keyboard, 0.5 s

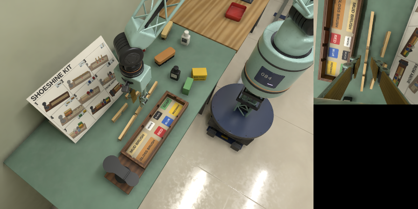R -86 884 510, 2 100 0, -88 2 48, 36. Camera 1814, 0 88 48, 100 0 0

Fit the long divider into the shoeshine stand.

> a2 f26 s1
